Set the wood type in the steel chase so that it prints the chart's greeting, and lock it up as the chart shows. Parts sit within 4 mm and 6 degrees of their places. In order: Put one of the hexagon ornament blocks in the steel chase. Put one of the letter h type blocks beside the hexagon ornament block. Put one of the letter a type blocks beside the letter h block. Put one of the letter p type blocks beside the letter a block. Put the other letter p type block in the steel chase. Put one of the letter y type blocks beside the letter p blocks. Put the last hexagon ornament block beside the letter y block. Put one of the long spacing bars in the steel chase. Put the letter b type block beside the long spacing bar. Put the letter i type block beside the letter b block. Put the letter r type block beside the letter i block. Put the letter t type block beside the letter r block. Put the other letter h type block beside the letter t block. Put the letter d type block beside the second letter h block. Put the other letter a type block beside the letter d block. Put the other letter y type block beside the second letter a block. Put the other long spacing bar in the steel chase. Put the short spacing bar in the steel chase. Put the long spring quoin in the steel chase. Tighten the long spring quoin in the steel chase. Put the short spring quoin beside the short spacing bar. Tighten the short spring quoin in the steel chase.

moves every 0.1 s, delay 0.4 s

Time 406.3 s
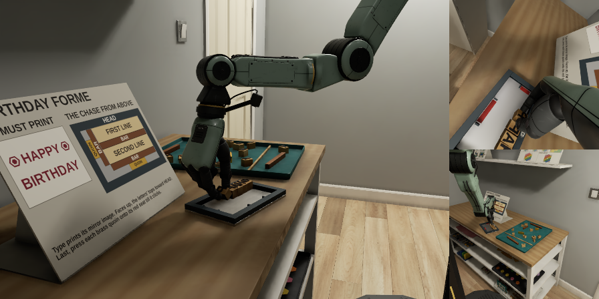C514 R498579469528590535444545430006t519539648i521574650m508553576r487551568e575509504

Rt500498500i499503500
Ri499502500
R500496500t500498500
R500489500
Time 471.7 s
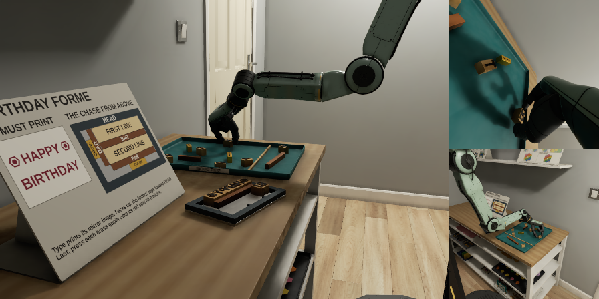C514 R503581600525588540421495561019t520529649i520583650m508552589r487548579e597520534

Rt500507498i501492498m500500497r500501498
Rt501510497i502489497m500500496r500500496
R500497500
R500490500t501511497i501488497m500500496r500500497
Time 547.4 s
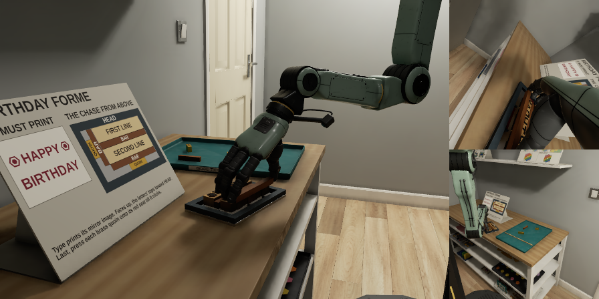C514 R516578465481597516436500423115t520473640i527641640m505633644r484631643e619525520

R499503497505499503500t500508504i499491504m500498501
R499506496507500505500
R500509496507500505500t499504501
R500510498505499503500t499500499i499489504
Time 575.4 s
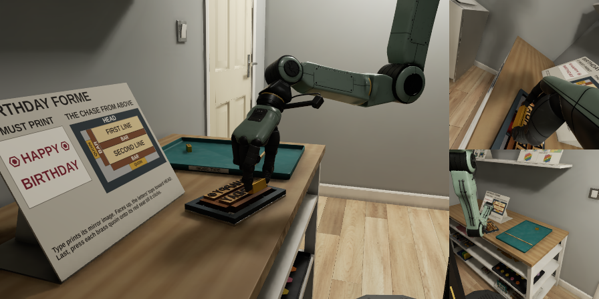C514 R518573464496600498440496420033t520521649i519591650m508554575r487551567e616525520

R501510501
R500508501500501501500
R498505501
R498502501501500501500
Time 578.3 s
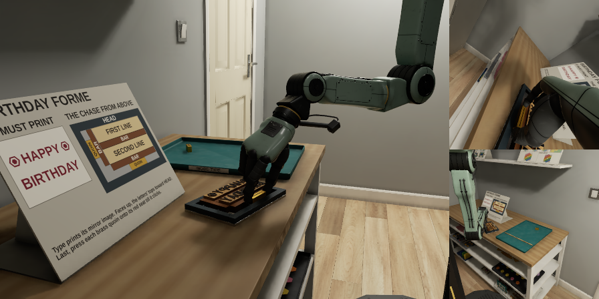C514 R519580464478597511438495421036t520518649i519593650m508554575r487551567e623525522

R500495500m500500507r500499507
R500492500t500501500m500500507r500499506
R500492500r500499504
R500494501m500499504r500499503
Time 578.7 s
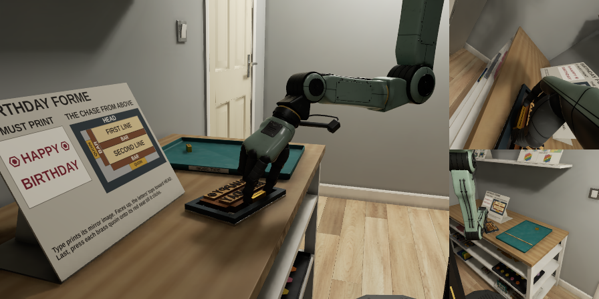C514 R519579464478597511438495421039t520516649i519596650m508553581r487550572e623525522

hold
Rm500500501
hold
hold
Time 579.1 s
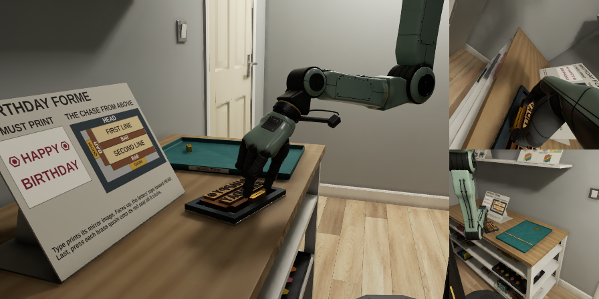C514 R519576464478597511438495421039t520517649i519596650m508553588r487549579e623525522

Rt500503500i500496500
Rt500505500i500495500
Ri500495500
Rt500504500i500495500
Rt500504500i500495500
Ri500495500
Rt500504500i500495500
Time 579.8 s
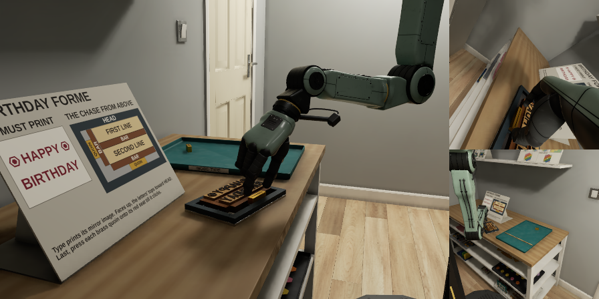C514 R519576464478597511438495421035t520519649i519593650m508553589r487548579e623525522

Rt500504500i500495500
Rt500504500i501494500
Rt500504500i501494500
Rt500504500i501494500
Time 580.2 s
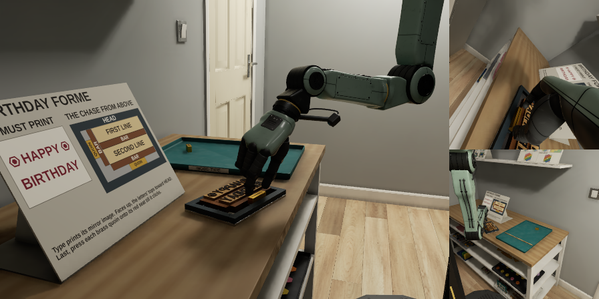C514 R519576464478597511438495421027t520524649i520587650m508553589r487548579e623525522

Rt500504500i500495500
Rt499504500i500495500
Rt499505500i500495500
Rt500505500i501494500
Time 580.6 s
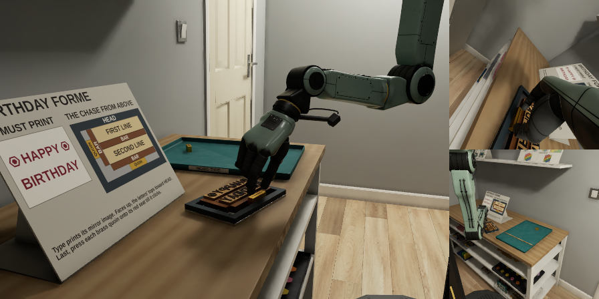C514 R519576464478597511438495421019t520529649i521580650m508553589r487548579e623525522

Rt500505500i500494500
Rt500505500i500494500
Rt500505500i501494500
Rt500505500i501494500
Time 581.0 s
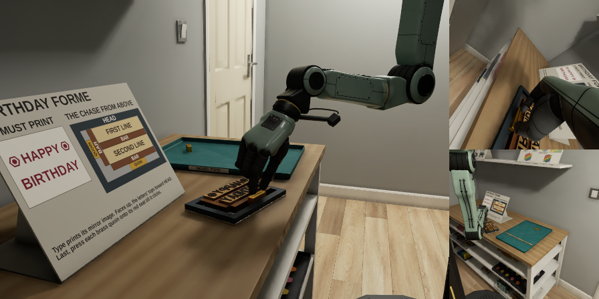C514 R519576464478597511438495421012t519533649i521574650m508553589r487548579e623525522

Rt500505500i501495500
Rt500505500
Rt500505500
R500500500500499500500t500505500
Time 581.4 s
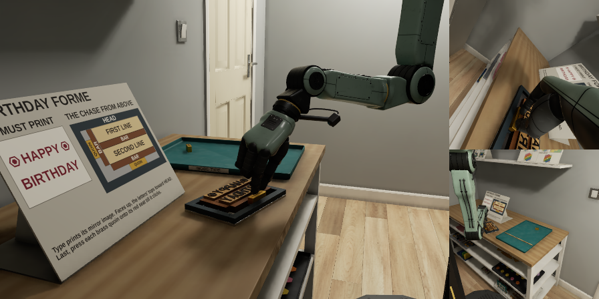C514 R519576464478597511438495421002t519539649i522567651m508553589r487548579e623525522

R499500500501498499500t500505500i500499500
R499500500501498499500t500503499i500496499
R499500500t501507498i501492498m500500498r500500498
R499501500t500504498i500495498m500500496r500500497
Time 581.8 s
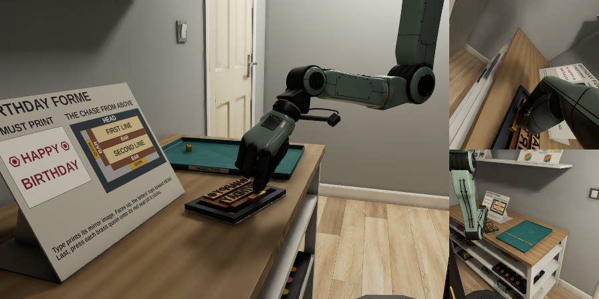C514 R519576464478597511438495421000t520545649i523563651m508553589r487548579e623525522

R500503500i501496499r500500496
R501506500m500500496r500500497
R501509500m500500497r500501497
R501514500t501507498i501492497m500500497
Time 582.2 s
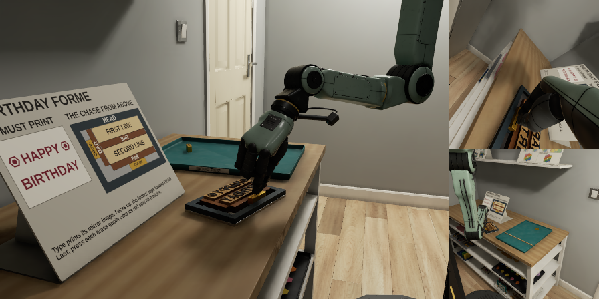C514 R518576464479597511440496420000t519547649i522562650m508553589r487548579e622525522

R501518499t502511497i502489496m500500496r500501497
R501520500r500501497
R501522500m500500496r500501497
R501523500m500500497r500501497
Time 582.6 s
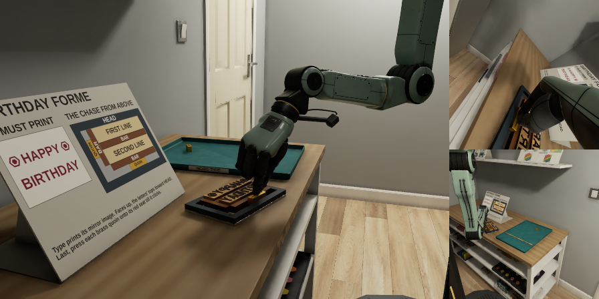C514 R518577464478597511440495420000t519547648i523562650m508553584r487549574e622525522

hold
R501524501m500501498r500501497
hold
R501522501
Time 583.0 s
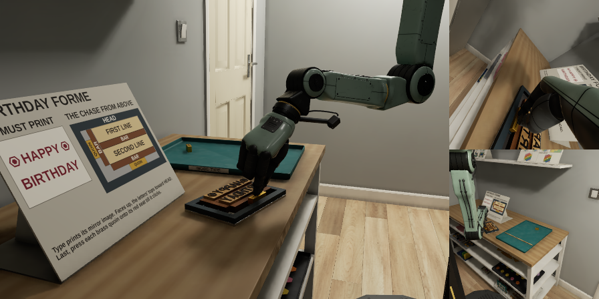C514 R519577463477597511440495420000t518547649i523561650m508553580r487550571e622525522

R501519501
R500514501
R500507502
R500502502
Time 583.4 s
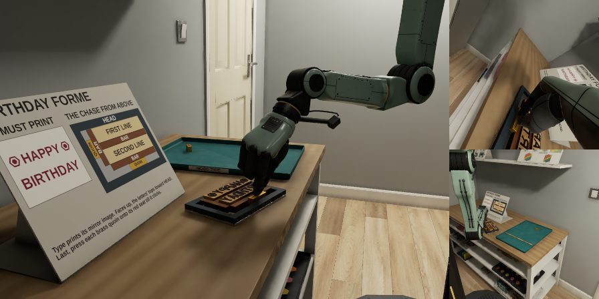C514 R519577463477597511440495420000t518547649i523561650m508554577r487551567e622525522

R500499501m500500499
R500497501
hold
hold
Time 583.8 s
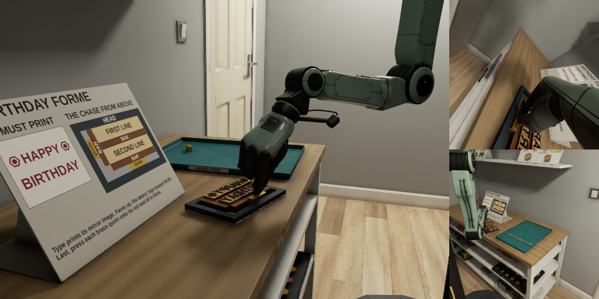C514 R518577463478597511440496420000t518548648i523561650m508554577r487551567e622526522

hold
hold
hold
Rt501506498i500494498m500500501r500500501
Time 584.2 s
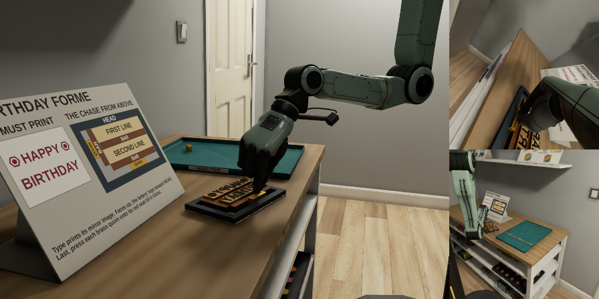C514 R518576464479597511440496420000t519548648i523561650m508554576r487551567e622525522

Rt501490500i499511501m500499506r500498505
Rt501476500i497527501m500499510r500497508
Rt501474501i497531501m500501509r500499507
Rt500476500i498524499m500501505r500499507
Ri499513499m500500503r500500505
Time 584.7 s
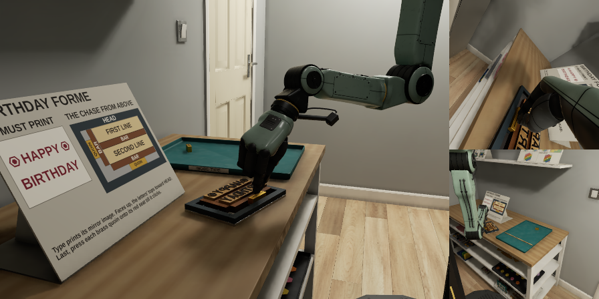C514 R518576464479597511440496420000t519548648i523562650m508554576r487551567e622525522

Rm500499504r500499504
hold
hold
Ri500499499
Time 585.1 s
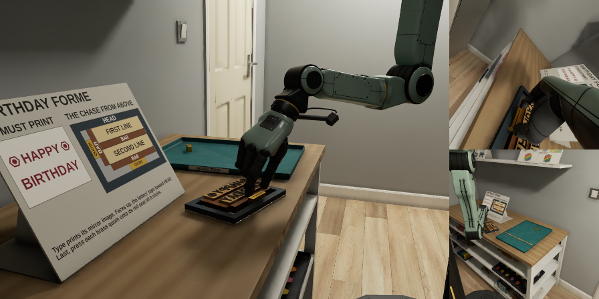C514 R518576464479597511440496420034t520520649i520593651m508554586r487549577e622525522

R500501500
R501503500501500500500
R501505500t500501500
R501508499501500499500
R501508499
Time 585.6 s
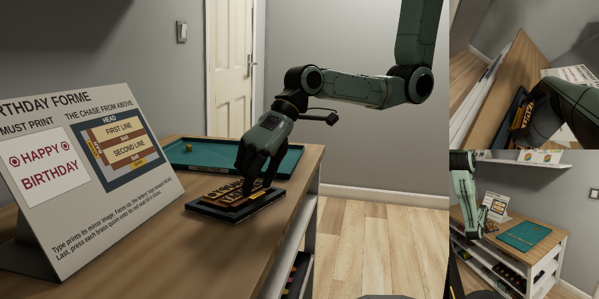C514 R518576464479597511440496420040t520516649i520596650m508553590r487548580e622525522

R500505500
R500504500
hold
R500503501
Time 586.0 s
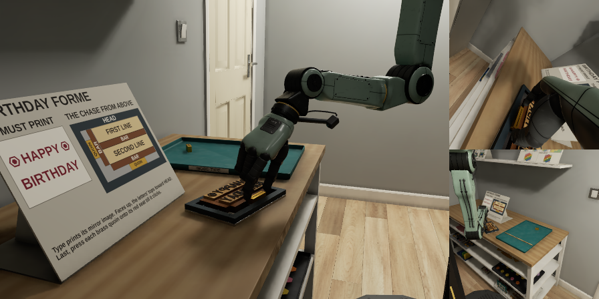C514 R519578464479597513440498420039t520516649i520596649m508553590r487548580e622525522

R500503501
hold
Rt501503500i500497500
Rt501505500i500495500
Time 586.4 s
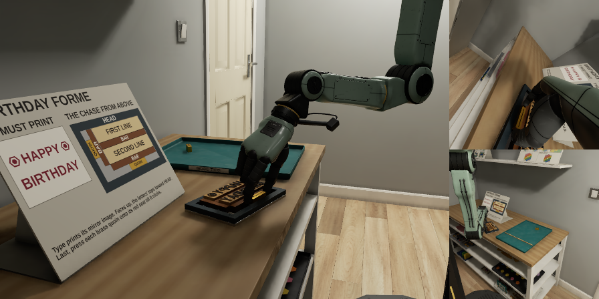C514 R519579463479597513440498420039t519516648i520596649m508553590r487548580e622525522

hold
Ri500496500
Ri500501500
hold
Rt501503500i500497500m500500499r500500499
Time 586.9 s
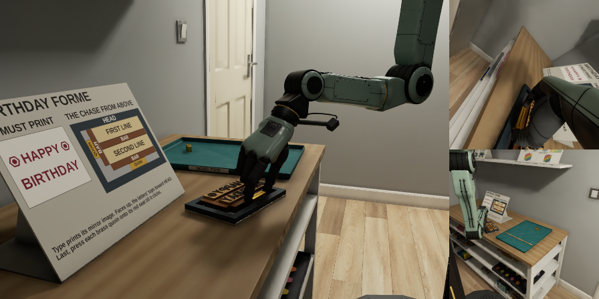C514 R519579464480597513440498420037t519517648i520593649m508553590r487548580e622525522

Rt501510499i501490499m500500497r500501497
Rt502518498i502482498m500499496r500500496
Rt502522497i503479496m500500496r500500496
Rm500500496r500500497
Rt502522496i503479496m500500496r500500497
R500502501t501516498i502484498m500500496r500500497
